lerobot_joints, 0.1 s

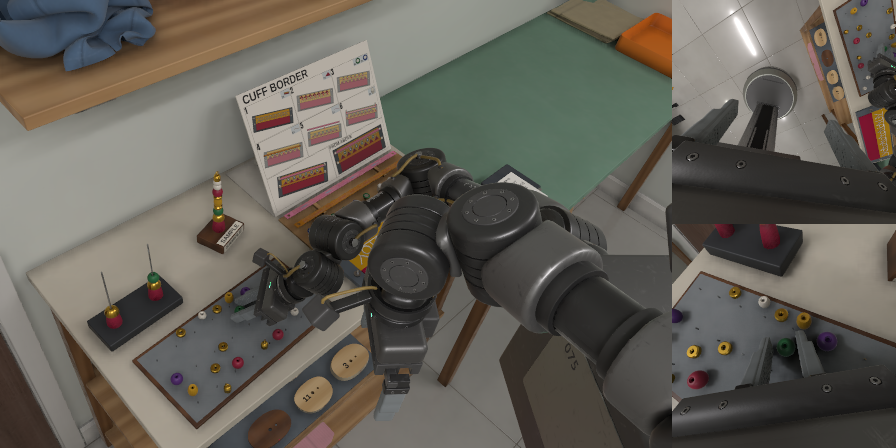R joints 26 62 -47 113 -32 -54 -79, 545 -422 28, 70 -12 -71, -18 -98 0, 30. L joints 156 -7 -116 95 -41 61 -154, 383 -56 446, 0 0 -100, 0 -100 0, 110. Torso joints 754. Base. Camera 536 291 1060, -15 -67 -73, -99 9 12
{"right_j1.pos": 26.2, "right_j2.pos": 62.1, "right_j3.pos": -46.6, "right_j4.pos": 112.9, "right_j5.pos": -31.5, "right_j6.pos": -53.8, "right_j7.pos": -78.7, "right_grip.pos": 27, "left_j1.pos": 155.5, "left_j2.pos": -7.5, "left_j3.pos": -116.0, "left_j4.pos": 95.4, "left_j5.pos": -40.8, "left_j6.pos": 60.6, "left_j7.pos": -154.1, "left_grip.pos": 100, "t1.pos": 754.1, "forward.pos": 0.0, "left.pos": 0.0, "turn_left.pos": 0.0}

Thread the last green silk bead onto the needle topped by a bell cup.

{"right_j1.pos": 26.2, "right_j2.pos": 62.4, "right_j3.pos": -46.5, "right_j4.pos": 113.1, "right_j5.pos": -31.7, "right_j6.pos": -53.7, "right_j7.pos": -78.4, "right_grip.pos": 16, "left_j1.pos": 155.5, "left_j2.pos": -7.5, "left_j3.pos": -116.0, "left_j4.pos": 95.4, "left_j5.pos": -40.8, "left_j6.pos": 60.6, "left_j7.pos": -154.1, "left_grip.pos": 100, "t1.pos": 754.1, "forward.pos": 0.2, "left.pos": -0.1, "turn_left.pos": 0.0}
